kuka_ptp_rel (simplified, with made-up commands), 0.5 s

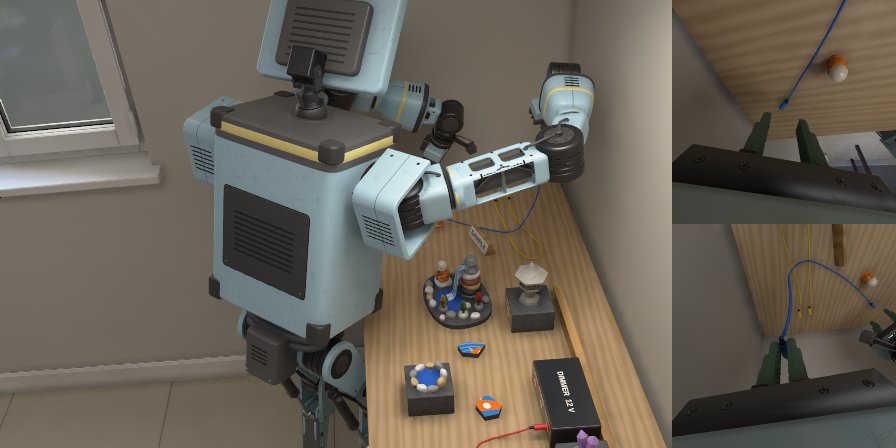R joints 118 47 -98 77 103 -73 -16, 609 -301 286, 24 25 -94, -71 71 0, 11. L joints 106 -9 -115 54 100 -90 162, 515 7 117, -8 33 -94, -98 -19 2, 36. Torso joints 480. Base. Camera -1081 -1039 1398, 60 53 -60, 60 -79 -10

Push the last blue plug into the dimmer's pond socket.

R: GRIP(0.0)
L: PTP_REL {A1 -2.50, A2 4.41, A3 -2.82, A4 8.00, A5 -5.20, A6 6.34, A7 -3.08}
